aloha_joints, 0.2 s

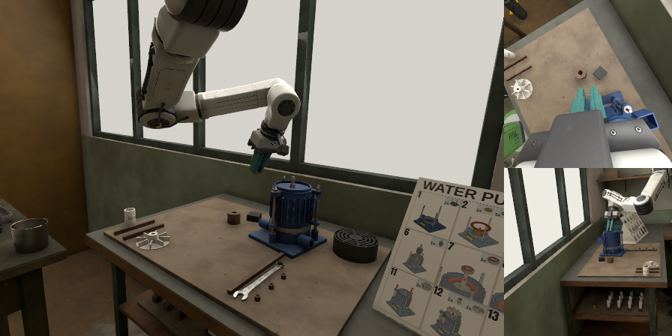R joints -94 60 96 127 -35 -116 -111, 618 235 210, 1 48 -88, 100 -3 -1, 11. Torso joints 567. Base. Camera 114 -444 378, 57 80 -20, 82 -58 4
[-1.635, 1.053, 1.684, 2.217, -0.607, -2.019, -1.935, 0.12, 0.567, 0.000, 0.000, 0.000]

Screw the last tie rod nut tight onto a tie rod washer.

[-1.434, 1.132, 1.648, 2.117, -0.715, -2.007, -2.072, 0.00, 0.568, 0.000, 0.000, 0.000]
